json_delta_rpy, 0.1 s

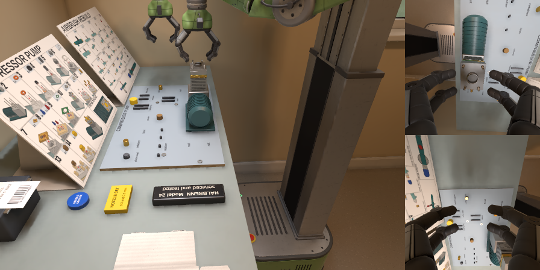R 489 -255 1009, 0 0 -100, -100 -1 0, 52, tips 18 -34 134, 18 34 134, -18 34 134, -18 -34 134. L 360 -26 1008, -1 1 -100, 100 4 -1, 57, tips 18 36 138, 18 -36 137, -18 -36 137, -18 36 137. Base. Camera 390 846 1278, -4 -83 -55, -100 5 0

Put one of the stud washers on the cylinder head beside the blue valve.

{"left": {"position": {"x": 1.2, "y": 20.0, "z": 2.0}, "rotation": {"roll": 0.2, "pitch": -0.8, "yaw": 6.9}, "grip": 0.30, "thumb": {"thumb_x": 0.0, "thumb_y": -3.5, "thumb_z": -0.6}, "index": {"index_x": 0.0, "index_y": 4.5, "index_z": -0.7}, "middle": {"middle_x": 0.0, "middle_y": 3.5, "middle_z": -0.7}, "ring": {"ring_x": 0.0, "ring_y": -4.5, "ring_z": -0.7}}}
